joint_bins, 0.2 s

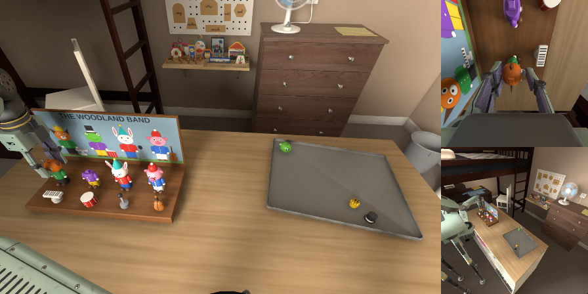R joints -82 104 96 56 75 93 -63, 616 533 903, 1 0 -100, -100 0 -1, 44. Torso joints 615. Base. Head 5 42. Camera 239 7 1352, 74 6 -67, 9 -100 0

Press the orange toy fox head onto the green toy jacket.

128 128 128 128 128 128 128 126 128 128 128 128 128 128
